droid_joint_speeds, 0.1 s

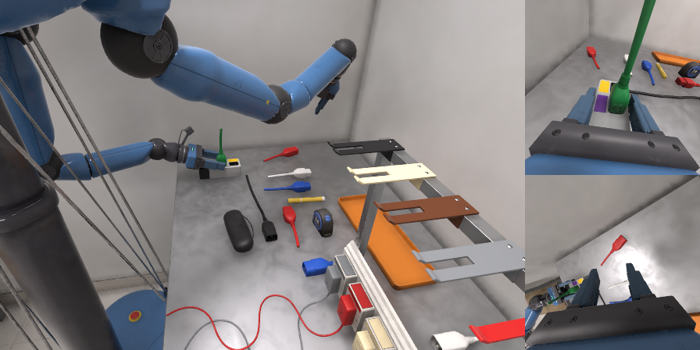R joints 13 53 58 28 -109 151, 711 -257 1041, 11 44 -89, 45 -82 -35, 48. L joints -19 -13 100 59 -31 115, 476 -28 859, 64 -70 -31, -73 -68 0, 59. Torso joints 681. Base. Camera -264 -654 1441, 71 43 -56, 53 -85 1

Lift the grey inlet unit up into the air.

[-0.05, 0.04, -0.16, -0.02, 0.13, -0.02, 0.49, 0.02, 0.16, 0.33, -0.60, -0.32, 0.50, 0.48, 0.000, 0.000, 0.000, 0.00]
